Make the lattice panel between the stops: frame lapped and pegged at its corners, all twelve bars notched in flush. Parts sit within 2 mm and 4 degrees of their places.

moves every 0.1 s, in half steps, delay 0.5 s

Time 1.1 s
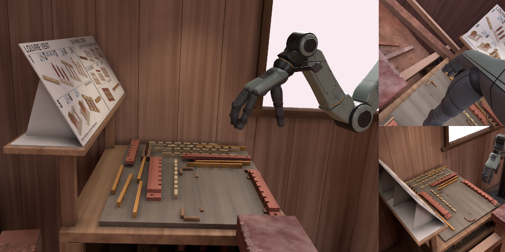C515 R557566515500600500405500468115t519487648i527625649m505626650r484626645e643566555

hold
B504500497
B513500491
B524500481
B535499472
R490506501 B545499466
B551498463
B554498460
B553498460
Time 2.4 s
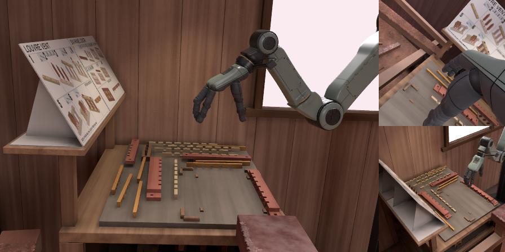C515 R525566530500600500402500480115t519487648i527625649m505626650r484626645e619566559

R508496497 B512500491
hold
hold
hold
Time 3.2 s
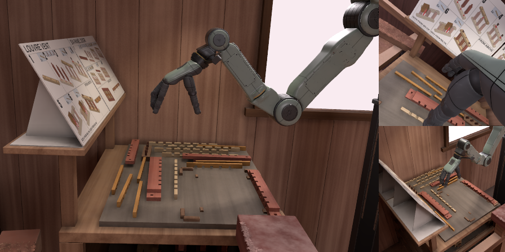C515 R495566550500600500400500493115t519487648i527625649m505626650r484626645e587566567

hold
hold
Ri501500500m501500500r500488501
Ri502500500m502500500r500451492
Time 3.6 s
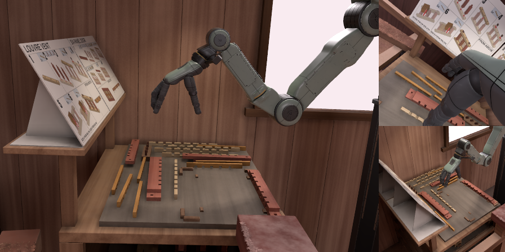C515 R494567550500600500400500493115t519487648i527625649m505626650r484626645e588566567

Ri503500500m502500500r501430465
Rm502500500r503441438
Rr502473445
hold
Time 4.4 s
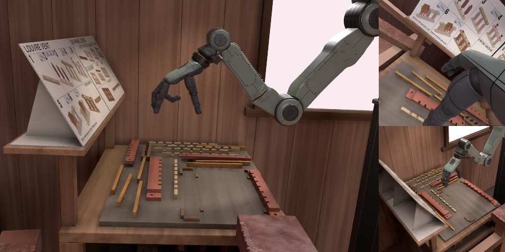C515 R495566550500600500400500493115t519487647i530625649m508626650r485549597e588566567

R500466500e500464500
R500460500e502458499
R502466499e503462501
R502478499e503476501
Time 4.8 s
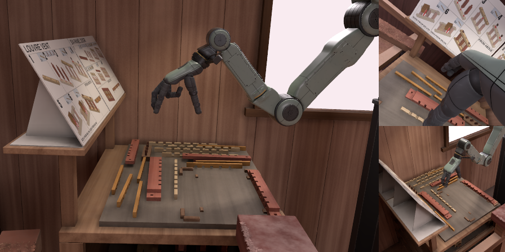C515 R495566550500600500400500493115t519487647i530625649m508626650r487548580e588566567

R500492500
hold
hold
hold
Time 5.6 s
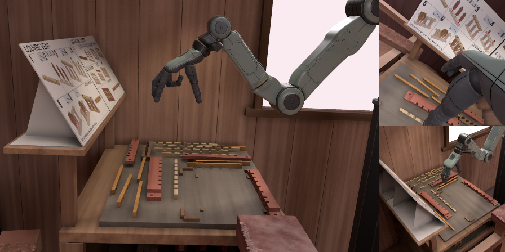C515 R495557550500600500400500493115t519487647i530625649m508626650r487548580e588557567

R475588545t500510500i500490500m500490500
R475592545t500510500i500490500m500490500
R478592546t500511500i500490500m500489500
R478592546t500511500i500489500m500489500
R476594547t500511500i500496500m500489500
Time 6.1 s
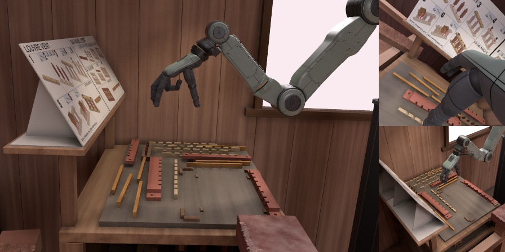C515 R493563552500600500400500493112t520490648i530619650m508623650r487548580e590558569

R474594547t500504500i500496500m500495500
R476594547t500503500i500497500m500495500
R476592547t500499500i501500500m501500500
R476592547t500508500i500497500m500495500r500500499
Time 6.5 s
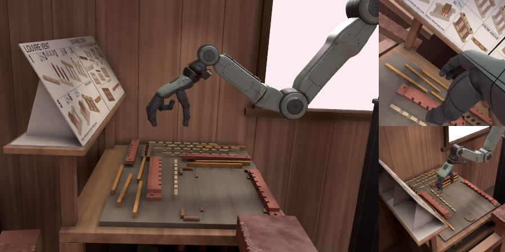C515 R488582562501600500400501493086t520503649i530606650m508609650r487548580e594562574

R475590545t500501500i500499500m500499500r499500500
R477584542t500501500m500499500
R482568534t500499500
R488548525
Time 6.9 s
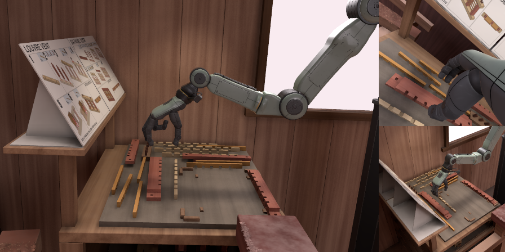C515 R482604572501600500400501493068t520512649i530599650m508599650r487548580e596563578

R493522511r501500500
R497504503
hold
hold
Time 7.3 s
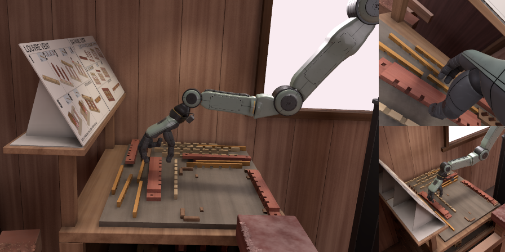C515 R477624582501600500400501493063t520515649i530597650m508597650r486548580e592560582

hold
hold
hold
R502514499500498500500
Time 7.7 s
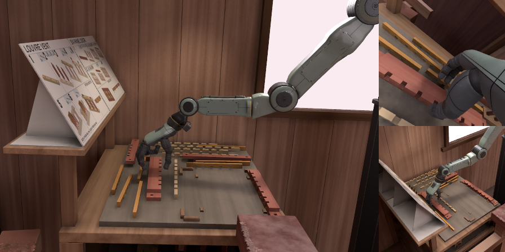C515 R475630585500600500400500493064t520515649i530597650m508597650r487549580e589558584

R502528499
R500530500
R498522501
R500512500
hold
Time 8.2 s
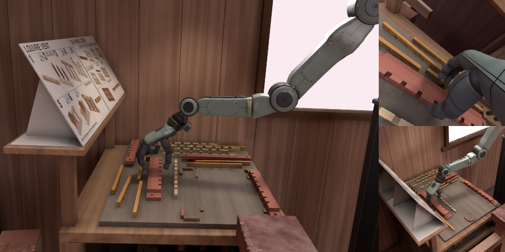C515 R475630585500600500400500493064t520515649i530597650m508597650r487549580e589558584

hold
Rt500502500i500498500m500498500
Rt500505500i500495500m500495500
Rm500495500
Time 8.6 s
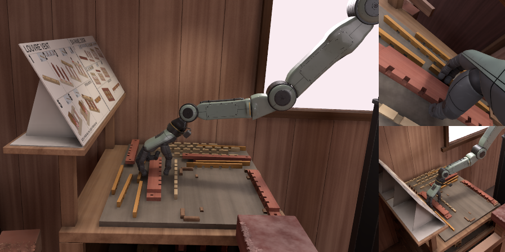C515 R475636585500600500400500492064t520515649i530597650m508597650r487549580e587557584

Rt500505500i500495500m500495500
Rt500504500i500495500m500495500
Rt500504500i500495500m500495500
Rt500504500i500495500m500495500
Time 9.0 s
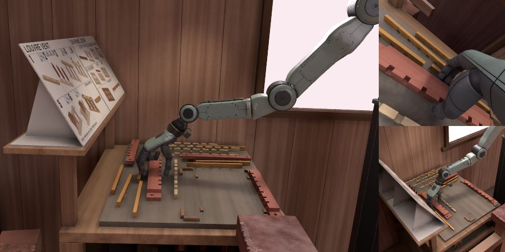C515 R475636585500600500400500492060t520516649i530595650m508595650r487549580e588557584

Rt499504500i500499500m500500499
Rt500506499i500497499m500497499
Rt501519496i499491498m499491497r500500497
Rt503530492i499484496m499485495r500500496
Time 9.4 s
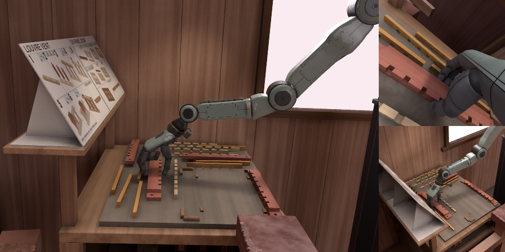C515 R475636585500600500400500492048t520522649i530589650m508589650r487549580e588557584

Rt503533491i498482496m499483495
R500494500t503533490i498481496m500482495r500500497
R500472500r500500497
R503450497t503534490r500500497
R526454478r500500497
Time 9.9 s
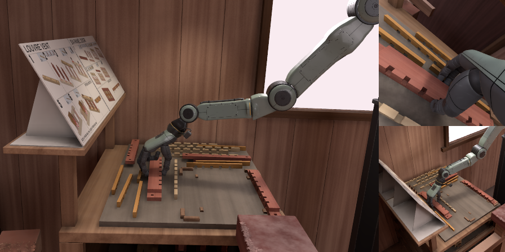C515 R475637585500600500400500492044t520525649i531587650m508587649r487549577e588557584

R552470456500502500500m499483494r500501497
R569486442
R572494439r500501497
R574500438499502498500
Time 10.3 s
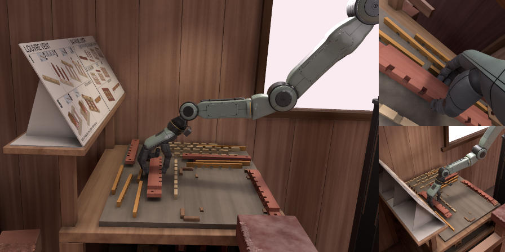C515 R475631585500600500400500492043t520525649i530587650m509587650r487549573e590559584

R574500440
R572504441r499502499
R567508443500502500500
R551512457
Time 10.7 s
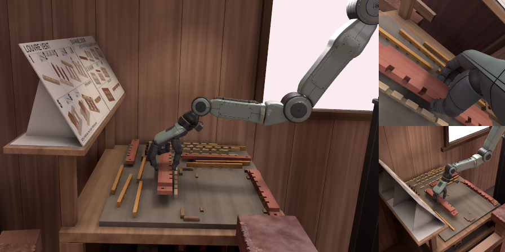C515 R487627576499600500400499493043t520525649i530586650m509587650r487550570e601566580

R531514474
R513510489499500498500
hold
hold
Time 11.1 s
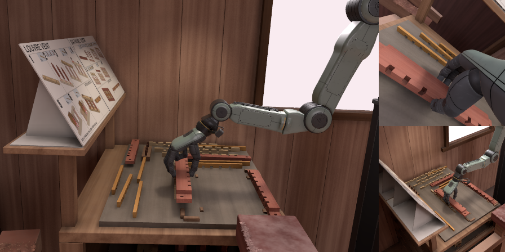C515 R505628561499600500400499495043t520525649i530586650m509587650r486551568e621575575

hold
R501504497503500501500
R499510498504498501500
R499512498
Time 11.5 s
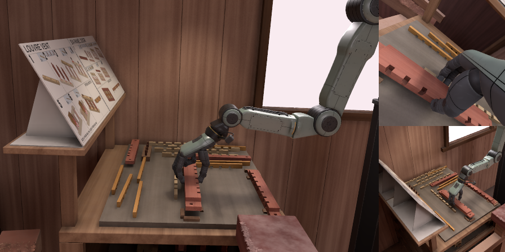C515 R509630558500600500400500496043t520525649i530586650m509587650r486552568e625576574

R499510498
R500510500
R500510500
R500504500501502502500
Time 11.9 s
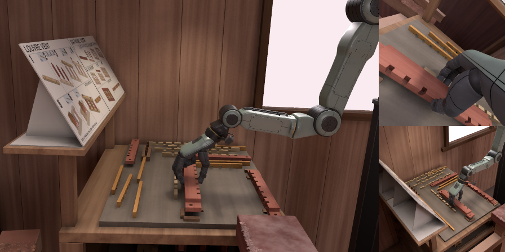C515 R509631558499600501400499495043t520525649i530586650m509587650r486552568e625576574

hold
hold
R500492500
R500486500
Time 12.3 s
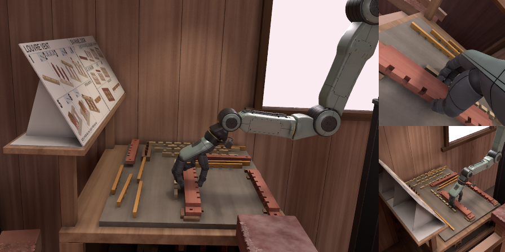C515 R509634558500600502400500495043t520525649i530587650m509586650r486552568e625576574

R500482500
R502482499
hold
hold
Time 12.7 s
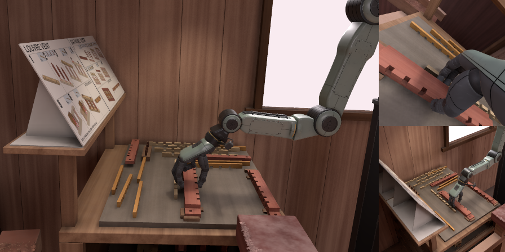C515 R509635557499600502400499496043t520525649i530586650m509586650r486552568e625576574

R501498502
hold
hold
hold
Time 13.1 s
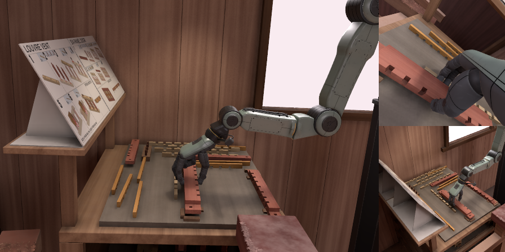C515 R509631557499600502400499496043t520525649i530586650m509586650r486552568e625576574

R500500500
R499504498
R499506498
R500508500
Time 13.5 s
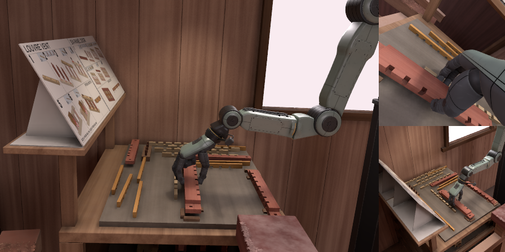C515 R509631558499600502400499496043t520525649i530586650m509586650r486552568e625576574

R500510500
R500510500
hold
hold
hold
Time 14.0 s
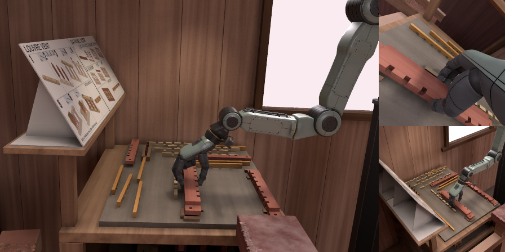C515 R509633557499600502400499496043t520525649i530586650m509586650r486552568e625576574

R500502500502500499500
R500506500
R500506500
R500506500t502526494i499487497m499487496
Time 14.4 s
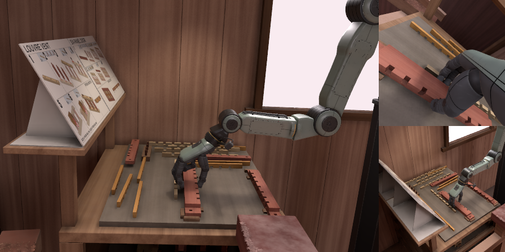C515 R509635557499600502400499496043t520525649i530586650m509586650r486552568e625576574

Rt501509499i500495499m500496499
Rt500499500i500501500m500501500
hold
Ri500501500m500501500
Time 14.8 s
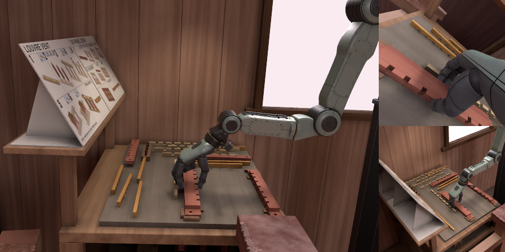C515 R509636557500600503400500495043t520525649i530586650m509586650r486552568e625576574

Rt500500499i500501500
Rt500498500i500503500m500503500
Rt500494500i500507500m500507500r500499503
Rt500495500i500505500r500499506
Rt500498500i500502500m500503500r500499506
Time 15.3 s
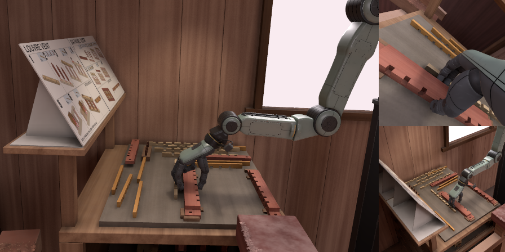C515 R509636557499600503400499496048t520522649i531588650m508588650r486552568e625576574

Rr500499506
Rt500501500m500499500r501498505
Rr501498505
hold
hold
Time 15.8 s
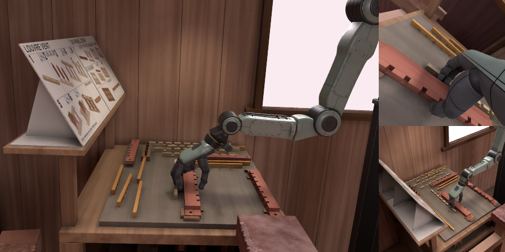C515 R509636557499600503400499496058t520517649i531594650m509595650r486551572e625576574

R499472503
R492444507501500502500t500502500i500498500m500498500
R473434524500500506500t500505500i500495500m500494500
R452434544500500511500i500495500
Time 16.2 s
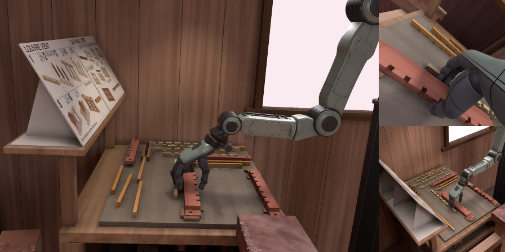C515 R509637557499600503400499496057t520518648i531594650m509594650r487548579e625576574

R441438555498500513500t500504500i500496500
R437446556498500513500t500503500
R438448558498500513500t500509499i500495499m500495499r500500497
R438446558499498515500t500501500i500499500m499500500r499500500
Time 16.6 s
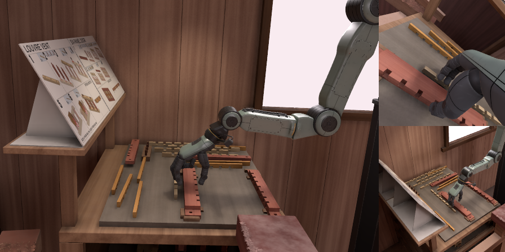C515 R508630558498600503400499496056t520518648i531593650m508593650r487548580e625576574

R438446558501498515500i500501500m500501500r500500501
R436448559501500515500
R436448559499500515500
R438448558499500515500
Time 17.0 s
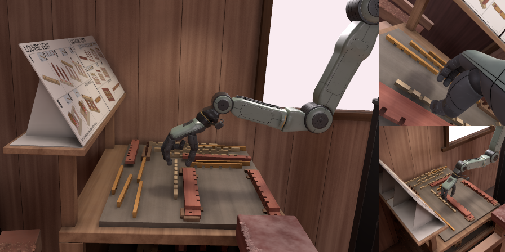C515 R494615571488599502401488495045t520524649i531588650m508588650r487548580e615573577

R438448558499500515500
R438448558499500515500
R438446558499500515500
R438448558499500515500
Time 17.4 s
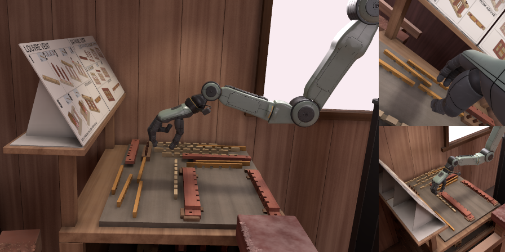C515 R479603583477597501403477495044t520525648i531588650m508588650r487548580e604568582

R438448558499500515500
R438448558499500515500
R441448555499500515500
R444452551498500513500
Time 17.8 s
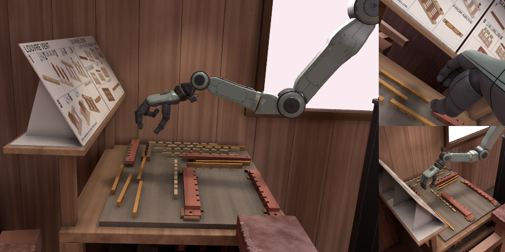C515 R466593595468595500405468495044t520525648i531588650m508588650r487548580e596563587

R455464541500500511500
R469474528499500509500
R485488512
R497496503
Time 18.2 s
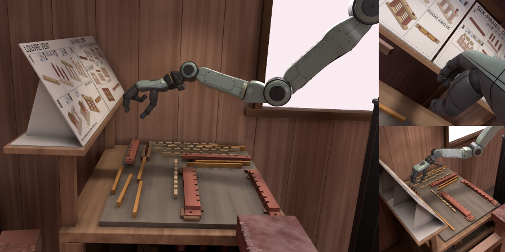C515 R449580609457590498410457495044t520525648i531588650m508588650r487548580e582550596

hold
hold
hold
R500506500
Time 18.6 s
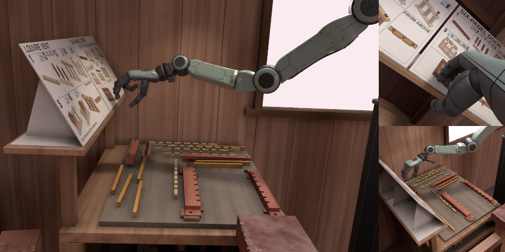C515 R440573616451587497413451495044t520525648i531588650m508588650r487548580e577544600

R500514500e502516499
R500524500e502530499
R499534498e502538499
R499542498e502540499
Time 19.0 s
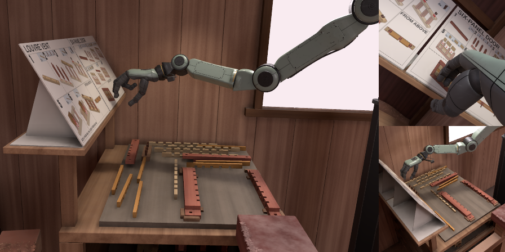C515 R440572617450587497413450495044t520525648i531588650m508588650r487548580e576543600

R500550500e502542499
R500550500e502542499
R502554499i500499500e502542499
R498568501e499540498
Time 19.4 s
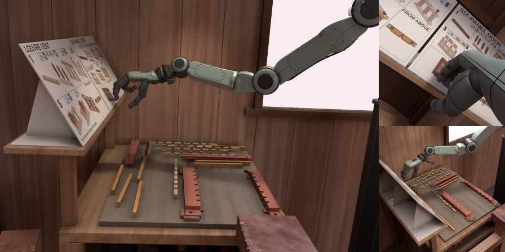C515 R440577617450587497413450495044t520525648i531588650m508588650r487548580e577549600

R492582501i499493500e497538499
R489596500i499490500e495538498
R489610498i498485500e492536496
R486622496i497478499e490532495
